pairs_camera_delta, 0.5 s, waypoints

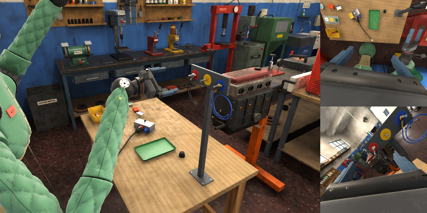R 37 -113 893, 86 -22 45, 42 82 -39, 110. L -135 -394 966, 0 90 45, 35 42 -84, 110. Camera 865, 0 -90 -44

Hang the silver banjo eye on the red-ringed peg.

R: position x=-12 y=+4 z=-7 rotation rx=-0.3 ry=+0.0 rz=+0.0 | L: position x=+0 y=+0 z=+0 rotation rx=+0.0 ry=+0.0 rz=+0.1
